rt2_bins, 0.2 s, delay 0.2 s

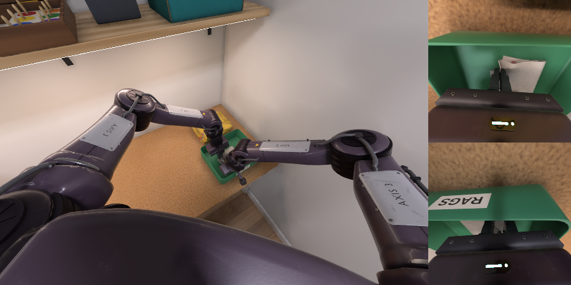R 477 33 25, 30 14 -94, -71 69 -12, 22. L 535 92 26, -1 -19 -98, 71 -70 13, 2. Base. Camera 128 20 728, 57 15 -81, 26 -97 0

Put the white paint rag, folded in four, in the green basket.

0 128 128 128 128 128 128 204 128 128 128 128 128 128 209 128 128 128
